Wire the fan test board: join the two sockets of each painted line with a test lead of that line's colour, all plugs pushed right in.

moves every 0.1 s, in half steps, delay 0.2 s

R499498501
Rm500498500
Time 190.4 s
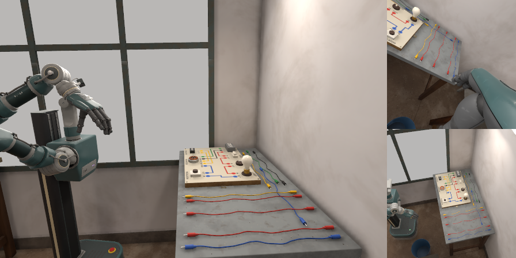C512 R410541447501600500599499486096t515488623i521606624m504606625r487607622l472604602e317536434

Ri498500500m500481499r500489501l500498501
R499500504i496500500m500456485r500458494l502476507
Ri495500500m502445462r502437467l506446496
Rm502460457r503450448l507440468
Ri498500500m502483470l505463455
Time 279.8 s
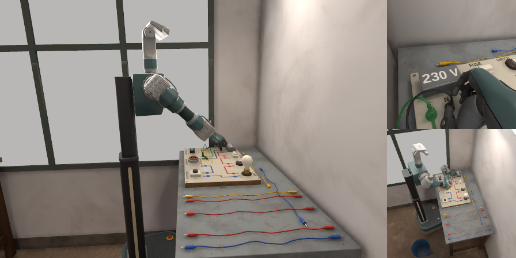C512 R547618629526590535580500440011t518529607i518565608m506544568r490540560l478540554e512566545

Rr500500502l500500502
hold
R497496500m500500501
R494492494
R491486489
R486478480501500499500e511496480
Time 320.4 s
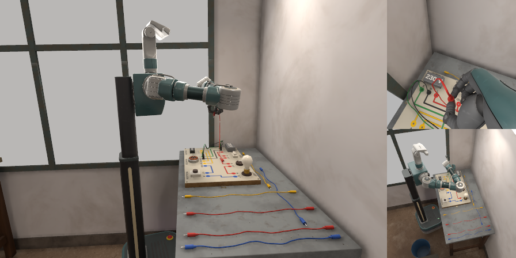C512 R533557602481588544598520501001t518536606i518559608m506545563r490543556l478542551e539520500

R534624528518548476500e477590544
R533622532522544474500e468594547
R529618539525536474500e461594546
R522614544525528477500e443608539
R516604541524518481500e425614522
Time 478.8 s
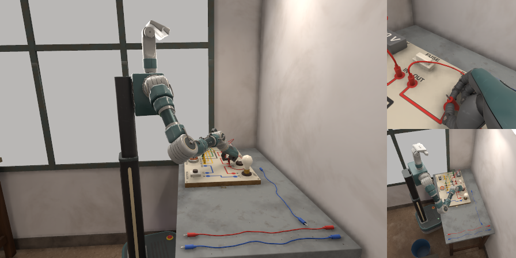C512 R550619563491592539597500523001t518534606i519555608m506545563r490543556l478542550e488568468

R496492501
R497484500503500500500
R500474492511500503500
R501468482521500507500
R505466469536500509500e498444442
R506468462545500511500e500428436
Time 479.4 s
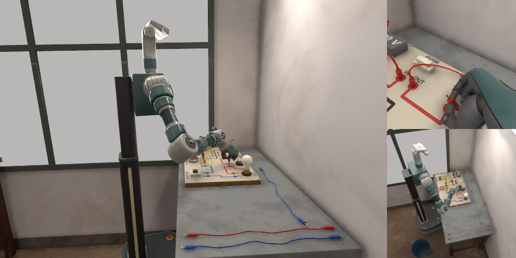C512 R550617563490590542597500523001t518534606i519555608m506545563r490543556l478542550e488566466

R506474462543500511500
R504480473531502508500
R503488486517502503500
hold
hold
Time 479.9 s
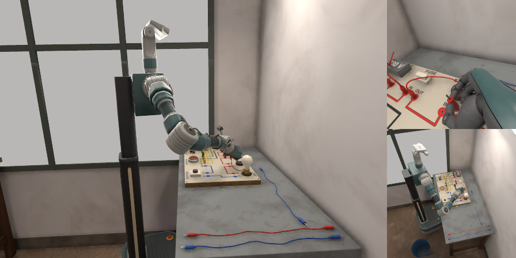C512 R552608555484571568597501523001t518534606i519555608m506545563r490543556l478542550e488551454

hold
hold
R495502511504500501500
R493506521509500503500
R489514534514500503500
R487518543518500504500
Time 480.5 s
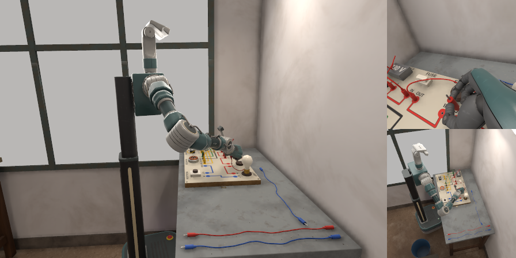C512 R552608555484568571597500522001t518534606i519555608m506545563r490543556l478542550e489550453

R487522543516500504500
R489524534511500503500
R492520523
R496514513
hold
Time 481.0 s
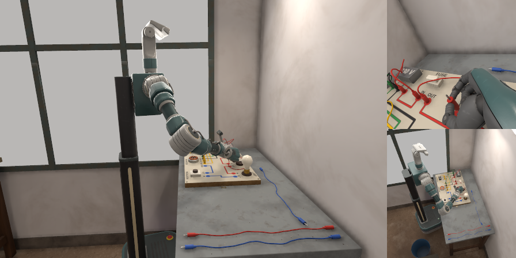C512 R550613565482558579597500522001t518534606i519555608m506545563r490543556l478542550e491556458

hold
hold
R497506500
R500514500
R501514501
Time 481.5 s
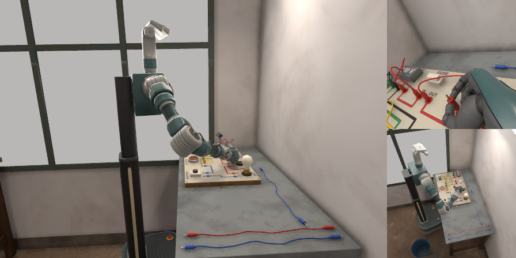C512 R549615566482557580597500522001t518534606i519555608m506545563r490543556l478542550e492557460

R501508504
R497506506
R497504506
R497504503
R497504503
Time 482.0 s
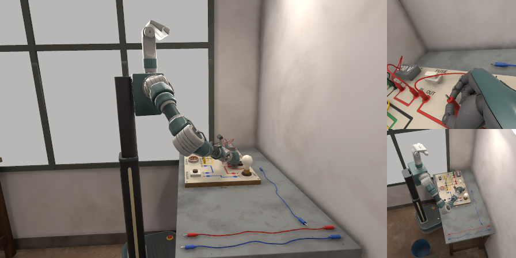C512 R550618566482557580597500522001t519534606i519555608m506545563r490543556l478542550e494557461

hold
R496502501
hold
hold
R494500503489498497500
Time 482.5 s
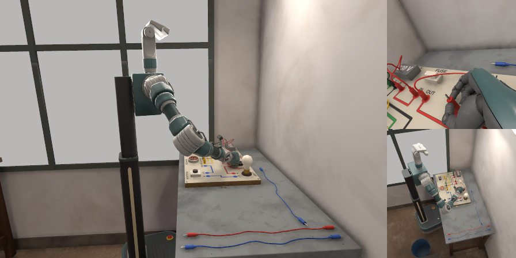C512 R550618566482557580597500522001t519534606i519555608m506545563r490543556l478542550e494557461

R496500499479498496500
R496502493473500493500
R500500489470500493500
R500502492469500492500
R500500494469500492500
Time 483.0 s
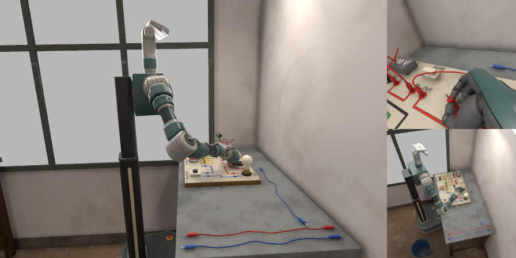C512 R550619565483569570597500523001t519534606i519555608m506545563r490543556l478542550e487563463

R497500500469500492500
R499498501469502492500
R500498503469502492500
R497496503469500492500
R497498503477500495500
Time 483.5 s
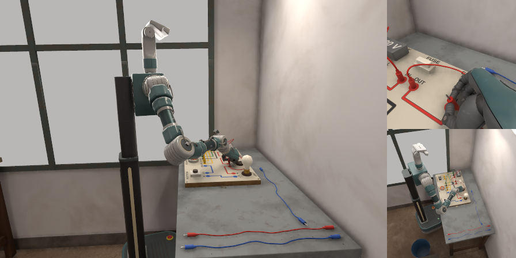C512 R551620563488587548597501523001t518534606i519555608m506545563r490543556l478542550e484569467

R499498501489500497500t500512494i502490495
hold
hold
hold
hold
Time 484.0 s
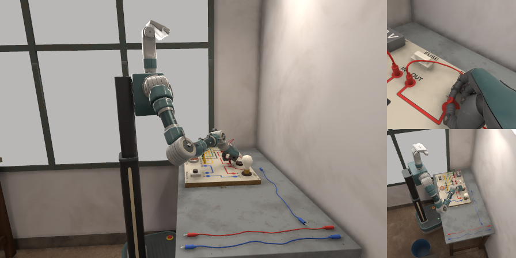C512 R551620563491593536597501523001t517535606i520555609m506545563r490543556l478542550e486571471

R496488501
R496478501503500500500
R497468500507500501500
R497468500516500504500
R494480503537498508500
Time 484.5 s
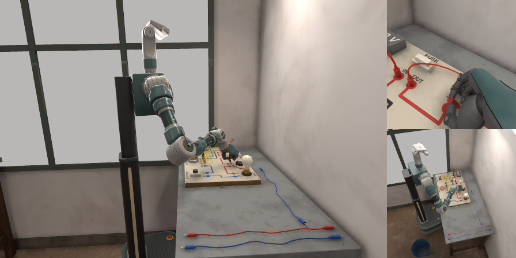C512 R550617563491592537597501523001t516535606i520556609m506545563r490543556l478542550e486570470

R492496503555498512500
R493504502560500513500t503511494i500489493
R494506503555500512500
R497510503541502509500
R500512500523502505500
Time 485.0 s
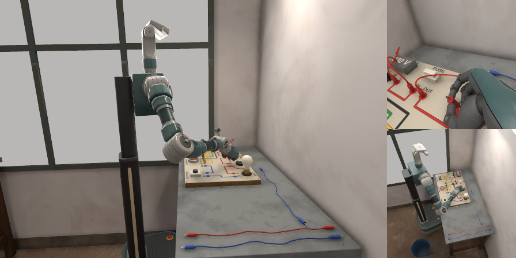C512 R549613565483570569597500524000t517535606i522555609m506545563r490543556l478542550e484565463

R497510500
R497504500503500500500
Rt504510495
hold
hold
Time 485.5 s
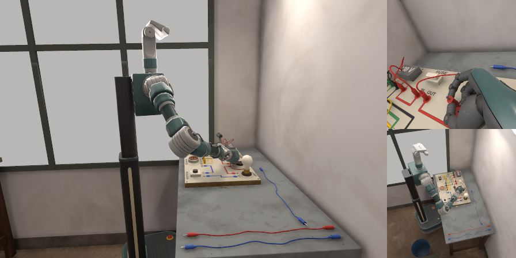C512 R550615564482558579597499523000t517535605i523555609m506545563r490543556l478542550e490558459

hold
Ri498488492
R496496504
hold
R496498504
Rt504510496
